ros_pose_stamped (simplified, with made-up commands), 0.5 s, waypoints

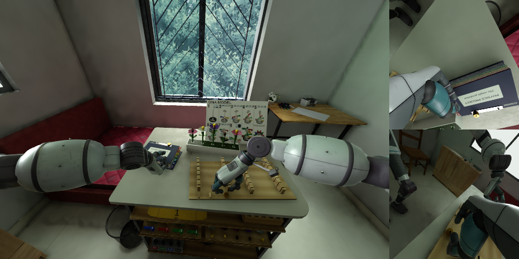R 585 -140 36, 0 -1 -100, -18 98 -1, 14, tips 24 34 133, 26 83 135, 9 54 93. L 763 167 76, 94 -25 -25, 30 19 94, 0, tips 22 -43 153, 24 -73 155, 9 -54 93. Base. Head 0 32. Camera 241 -1 573, 85 0 -53, 0 -100 0
right_pose: {position: {x: 0.5854, y: -0.1396, z: 0.0356}, orientation: {x: 0.088, y: -0.996, z: 0.003, w: 0.002}}
right_gripper: {position: 0.0141}
right_thumb: {thumb_x: 0.0241, thumb_y: 0.0341, thumb_z: 0.1329}
right_index: {index_x: 0.0258, index_y: 0.0826, index_z: 0.1349}
right_middle: {middle_x: 0.0088, middle_y: 0.0545, middle_z: 0.0927}
left_pose: {position: {x: 0.7634, y: 0.1666, z: 0.0763}, orientation: {x: 0.559, y: 0.560, z: 0.307, w: 0.529}}
left_gripper: {position: 0.0000}
left_thumb: {thumb_x: 0.0217, thumb_y: -0.0431, thumb_z: 0.1534}
left_index: {index_x: 0.0240, index_y: -0.0726, index_z: 0.1549}
left_middle: {middle_x: 0.0085, middle_y: -0.0543, middle_z: 0.0929}
base: {forward: 0.0000, left: 0.0000, turn_left: 0.000}
head: {pan: -0.001, tilt: 0.559}

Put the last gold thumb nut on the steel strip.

right_pose: {position: {x: 0.5859, y: -0.1387, z: 0.0054}, orientation: {x: 0.088, y: -0.996, z: 0.003, w: 0.002}}
right_gripper: {position: 0.0143}
right_thumb: {thumb_x: 0.0234, thumb_y: 0.0339, thumb_z: 0.1328}
right_index: {index_x: 0.0258, index_y: 0.0835, index_z: 0.1344}
right_middle: {middle_x: 0.0088, middle_y: 0.0545, middle_z: 0.0929}
left_pose: {position: {x: 0.7636, y: 0.1680, z: 0.0686}, orientation: {x: 0.558, y: 0.560, z: 0.308, w: 0.529}}
left_gripper: {position: 0.0080}
left_thumb: {thumb_x: 0.0216, thumb_y: -0.0432, thumb_z: 0.1533}
left_index: {index_x: 0.0223, index_y: -0.0885, index_z: 0.1570}
left_middle: {middle_x: 0.0082, middle_y: -0.0544, middle_z: 0.0933}
head: {pan: -0.002, tilt: 0.562}
